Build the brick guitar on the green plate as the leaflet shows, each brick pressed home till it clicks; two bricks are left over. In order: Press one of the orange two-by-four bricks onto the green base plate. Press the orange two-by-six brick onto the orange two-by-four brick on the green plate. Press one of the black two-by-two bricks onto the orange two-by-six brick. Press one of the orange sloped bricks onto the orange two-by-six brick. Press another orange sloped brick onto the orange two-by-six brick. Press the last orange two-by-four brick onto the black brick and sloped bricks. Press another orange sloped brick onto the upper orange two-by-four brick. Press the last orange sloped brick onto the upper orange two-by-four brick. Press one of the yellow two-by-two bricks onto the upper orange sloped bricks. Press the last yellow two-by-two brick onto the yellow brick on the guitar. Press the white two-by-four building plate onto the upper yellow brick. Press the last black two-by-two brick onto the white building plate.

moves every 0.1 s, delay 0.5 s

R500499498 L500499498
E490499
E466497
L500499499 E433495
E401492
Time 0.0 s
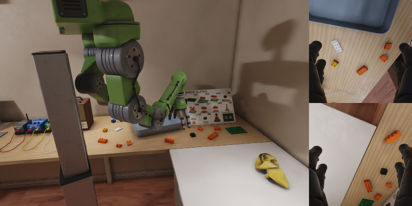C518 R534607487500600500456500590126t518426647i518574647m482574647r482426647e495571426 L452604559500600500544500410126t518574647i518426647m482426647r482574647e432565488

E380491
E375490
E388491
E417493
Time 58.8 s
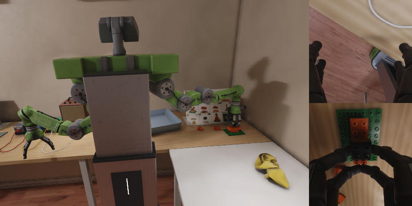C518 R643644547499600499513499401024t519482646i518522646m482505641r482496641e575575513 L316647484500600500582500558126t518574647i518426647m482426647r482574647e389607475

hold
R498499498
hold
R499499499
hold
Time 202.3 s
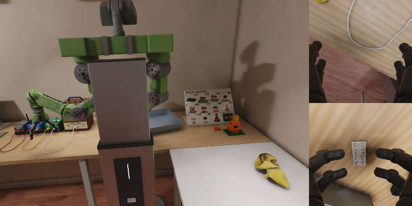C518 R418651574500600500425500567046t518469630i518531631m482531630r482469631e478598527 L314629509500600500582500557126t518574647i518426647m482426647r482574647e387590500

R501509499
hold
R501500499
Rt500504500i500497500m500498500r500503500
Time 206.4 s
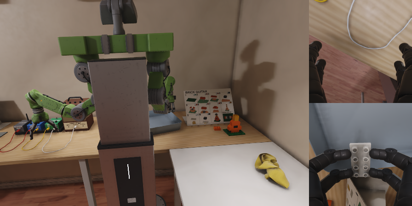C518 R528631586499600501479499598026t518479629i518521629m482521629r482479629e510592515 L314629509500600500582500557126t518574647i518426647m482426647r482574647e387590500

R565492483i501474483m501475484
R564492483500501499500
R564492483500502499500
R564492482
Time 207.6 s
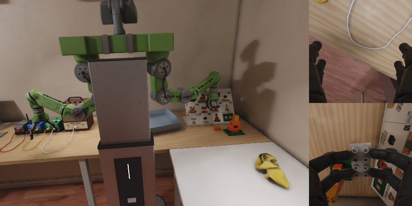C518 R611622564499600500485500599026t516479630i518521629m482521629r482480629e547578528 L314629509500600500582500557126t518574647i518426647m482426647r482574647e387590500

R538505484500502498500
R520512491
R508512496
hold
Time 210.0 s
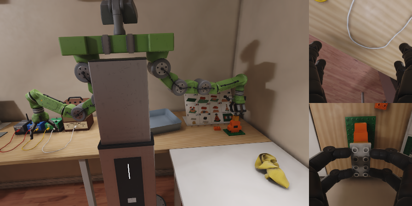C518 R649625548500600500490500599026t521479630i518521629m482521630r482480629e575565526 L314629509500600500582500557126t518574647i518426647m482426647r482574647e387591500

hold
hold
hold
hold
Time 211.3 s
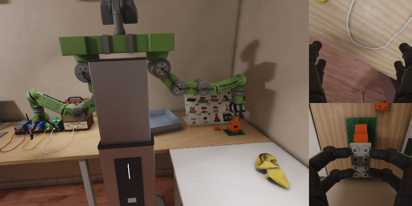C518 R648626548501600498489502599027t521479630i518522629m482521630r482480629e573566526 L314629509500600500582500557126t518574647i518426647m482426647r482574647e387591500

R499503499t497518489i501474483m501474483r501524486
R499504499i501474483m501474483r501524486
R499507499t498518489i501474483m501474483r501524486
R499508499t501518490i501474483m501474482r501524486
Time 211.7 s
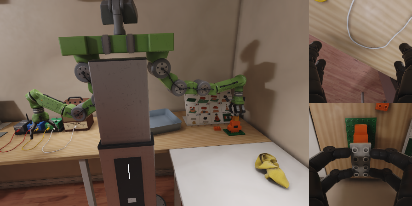C518 R648627548501600498489502599027t521479630i518522629m482521630r482479629e573566526 L314629509500600500582500557126t518574647i518426647m482426647r482574647e387590500

R499509499i501474483m501474482r501524486
hold
hold
Ri501474483m501475483r501524486
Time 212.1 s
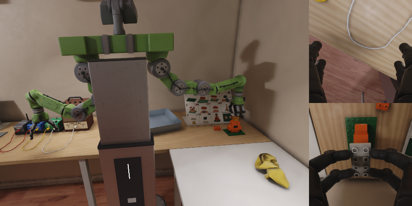C518 R648627548501600499489501599027t518479629i518521629m482521629r482480629e574566526 L314629509500600500582500557126t518574647i518426647m482426647r482574647e387590500

Rt500516490i501476484m501476484r501522487
Rt500514491i501477486m501478486r501520489
R499504499i501478487m501478487r501519490
R498500499t499514492i501478487m501479487r501519490
R499498499i501478487m501478486r501520489
R499497499i501478486m501478486r501520489
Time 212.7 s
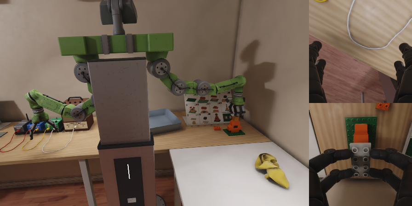C518 R648628548502600499489502599026t519479629i518521629m482521629r482480629e574566526 L314629509500600500582500557126t518574647i518426647m482426647r482574647e387591500

Ri501478487m501478487r501519490
Ri501479488m501479487r501519490
Rt501513492i501480488m501480488r501518490
Ri501480488m501480488r501518490
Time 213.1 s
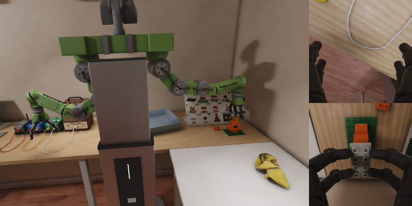C518 R648628548501600498489502599026t519479629i518521629m482521629r482480629e573567526 L314629509500600500582500557126t518574647i518426647m482426647r482574647e387591500

Ri501481489m501481489r501517491
Rt500509494i501485492m501485492r501513493
R499499499t500503498i500494498m500495498r500505498
R499500499t500499500i500501500m500501500r500499500
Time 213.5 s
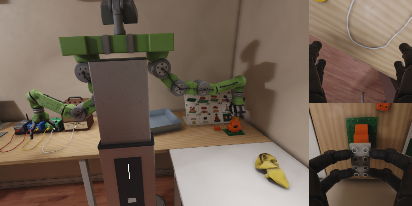C518 R648628548501600498489502599026t518479630i518521629m482521629r482480630e573566526 L314629509500600500582500557126t518574647i518426647m482426647r482574647e387590500

hold
Rt500498500i500503500m500503500r500498500
Rt499497500i500503500m500503500r500496500
Rt499491502i500508501m500508501r500491501
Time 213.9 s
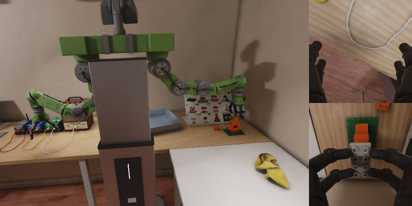C518 R648628548501600498489502599026t519479630i518521629m482521629r482479630e573566526 L314629509500600500582500557126t518574647i518426647m482426647r482574647e387590500

Rt499492501m500508501
Ri500506501
Rr500497500
hold
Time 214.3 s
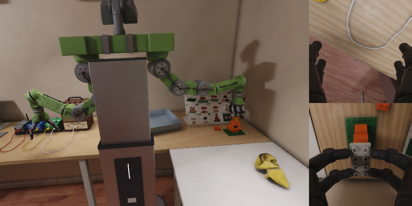C518 R648628548501600498489502599029t519478630i518523629m482522630r482478630e573567526 L314629509500600500582500557126t518574647i518426647m482426647r482574647e387590500

Rr500499500
Rt500495505i500506505m500505505r500494505
Rt500483514i500519514m500519514r500481514
Rt500472516i500534516m500533516r500467516
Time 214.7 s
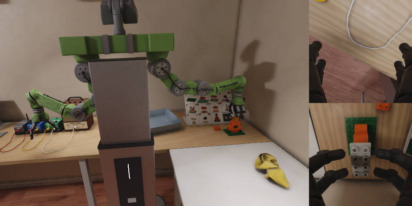C518 R648628548501600498489502599045t518469631i518530630m482530630r482470631e573566526 L314629509500600500582500557126t518574647i518426647m482426647r482574647e387590500

Rt500465510i500536510m500536510r500464510
hold
Rt500485499i500512500m500512500r500488500
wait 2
R497486500500499500500
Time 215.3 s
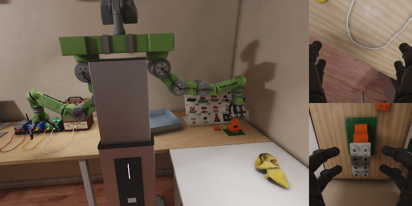C518 R648628548501600498489502599068t518459641i518542640m482542640r482458640e573567526 L314629509500600500582500557126t518574647i518426647m482426647r482574647e387590500

R492473502500497500500t500505500i500497500m500497500r500503500
R473471509500490500500t500511500i500491500m500491500r500509500
R452479515500482500500t500512500i500488500m500489500r500511500
R439487519500478500500t500510500i500489500m500489500r500511500
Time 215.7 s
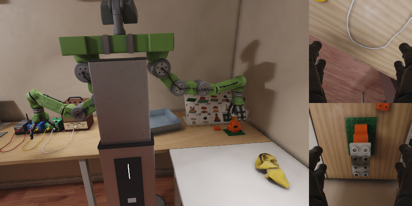C518 R648628548501600498489502599126t518427646i518575647m482574647r482426647e573566526 L314629509500600500582500557126t518574647i518426647m482426647r482574647e387590500

R436492521500477501500t500507500i500490499m500489499r500511499
R436497522500478502500t500505500i500490499m500489499r500511499
R437501522500479502500t500504500i500489500m500489500r500511500
R437504523500480502500t500505500i500488500m500488500r500512500
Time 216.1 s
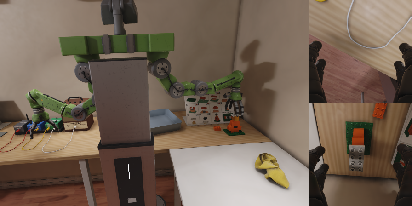C518 R640619550502600499479502598118t518434647i518568647m482568647r482432647e569566526 L315629509500600500582501557126t518574647i518426647m482426647r482574647e387591500

R438506523499482502500t500506500i500487500m500487500r500513500
R437508523499482502500t500508500i500488500m500488500r500512500
R437509523500482502500t500509500i500488500m500488500r500512500
R437508523501483502500t500509500i500489500m500489500r500511500e468505491 Le500501500
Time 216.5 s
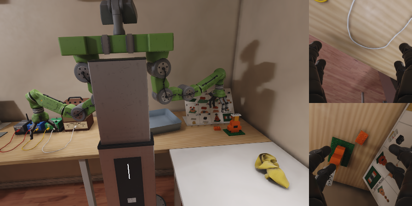C518 R617616559503600500452502588097t518443647i518556647m482556647r482444647e549574526 L314629509500600500582500557126t518574647i518426647m482426647r482574647e387591500

R437508523500483501500t500509500i500495500m500495500r500505500
R437508523500483501500t500509500i500495500m500496500r500504500
R438509523500483502500t500511500
R438508522501483502500t500508499i500485497m500485497r500515497
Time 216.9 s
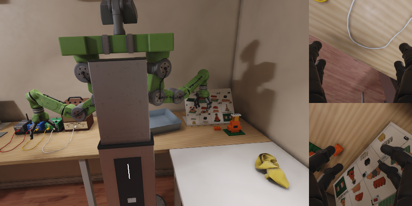C518 R588619571502600500428502569073t518451647i518541647m482540647r482460647e531578524 L314629509500600500582500557126t518574647i518426647m482426647r482574647e387591500

R437508522501483502500t500501500i500499500m500499500r500501500
R436508521501483501500t500503500i500498500m500497500r500503500
R436507520501483501500t500501500i500506501m500506501r500494501
R436507518502483501500t500502500
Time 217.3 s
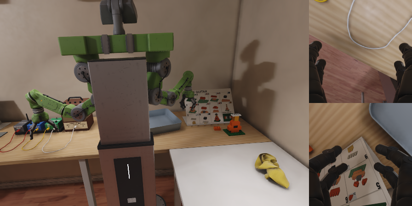C518 R562622581502600500413502549054t518462647i518533647m482533647r482467647e519581521 L314629509500600500582500557126t518574647i518426647m482426647r482574647e387591500

R436506517502483501500
R435506516502483502500
R435505514503483502500
R435504513504483502500
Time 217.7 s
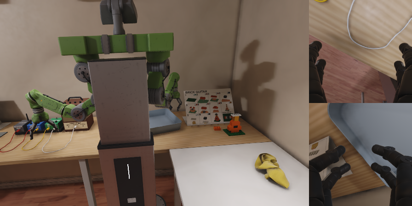C518 R535625591502600501404501526043t518468647i518528646m482527646r482473646e512584520 L314629509500600500582500557126t518574647i518426647m482426647r482574647e387591500

R435504512504484502500
R434504511504484502500
R434503510504483502500
R434503510504483502500
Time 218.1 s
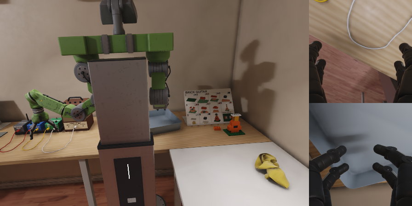C518 R508628599501600504400501502045t518469646i518530646m482530646r482470646e507587522 L314629509500600500582500557126t518574647i518426647m482426647r482574647e387591500

R434503510504484503500
R434503510504484503500
R435503510504484503500
R435507509504485503500
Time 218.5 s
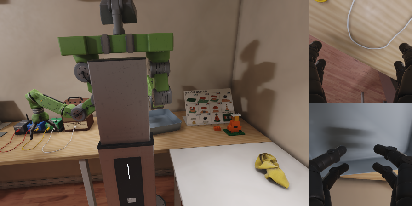C518 R484630605499600508402501481045t518469646i518530646m482530646r482470646e501589528 L314629509500600500582500557126t518574647i518426647m482426647r482574647e387591500

R437513508503487503500
R442521506503489503500
R450527503502492503500
R469529501
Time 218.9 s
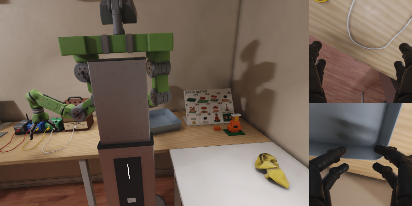C518 R452631611495599512410501456045t518469646i518530646m482530646r482470646e492589536 L314629509500600500582500557126t518574647i518426647m482426647r482574647e387591500

R487526500501498502500
R498516499
hold
hold
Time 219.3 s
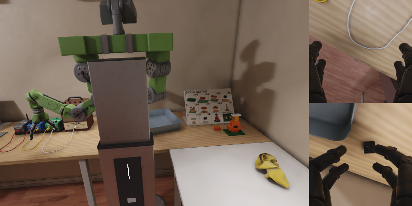C518 R427639615490599514419501441045t518469646i518530646m482530646r482470646e479587543 L314629509500600500582500557126t518574647i518426647m482426647r482574647e387591500

hold
hold
hold
hold
